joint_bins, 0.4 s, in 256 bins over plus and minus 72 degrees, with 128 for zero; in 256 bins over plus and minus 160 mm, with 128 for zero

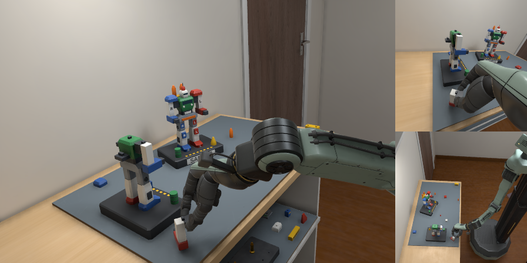R joints -50 4 106 -38 -80 90, 518 329 80, 31 36 -88, 81 -58 5, 7, tips 19 36 148, 21 71 150, 8 53 80, -13 49 71. Torso joints 693. Base. Camera 137 724 476, 61 -71 -36, -78 -62 -8

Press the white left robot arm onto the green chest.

120 150 111 112 94 154 0 128 128 128 128 128 128 128 128 127 128 129 126 128 128 128 128
